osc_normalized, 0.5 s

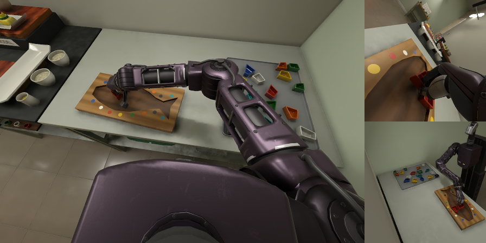R 425 311 58, 29 12 -95, 19 97 18, 0, tips 13 34 104, 21 45 105, 6 45 105, -9 36 47, -18 35 43. Base. Camera 111 6 501, 41 4 -91, 11 -99 0

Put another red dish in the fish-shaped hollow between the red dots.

[0.016, 0.008, -0.114, -0.008, -0.008, 0.000, 1.00, 0.000, 0.000, 0.000, 0.000, 0.000, 0.000, 0.000, 0.000, 0.000, 0.000, 0.000, 0.000, 0.000, 0.000, 0.000, 0.000, 0.000, 0.000]
